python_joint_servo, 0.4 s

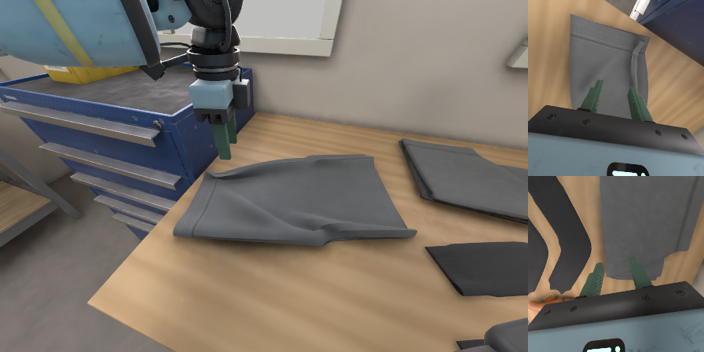R joints 57 103 4 91 106 -108 -72, 395 -587 966, 8 4 -100, 96 -26 6, 45. L joints 156 9 -98 75 -63 94 -39, 547 12 943, 1 1 -100, 97 -24 1, 44. Torso joints 228. Base. Head -9 43. Camera 249 -12 1132, 72 -11 -68, -15 -99 0
right.servo_j([0.998, 1.800, 0.062, 1.592, 1.849, -1.890, -1.264])
right.gripper.move(0.045)
left.servo_j([2.716, 0.161, -1.718, 1.311, -1.099, 1.639, -0.679])
left.gripper.move(0.044)
torso.move(0.228)
base.move(0.000, 0.000, 0.000)
head.move(-0.151, 0.751)

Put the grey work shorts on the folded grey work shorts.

right.servo_j([1.290, 1.702, -0.213, 1.633, 1.856, -1.911, -1.365])
left.servo_j([2.715, 0.160, -1.719, 1.312, -1.100, 1.638, -0.679])
torso.move(0.230)
head.move(-0.149, 0.750)
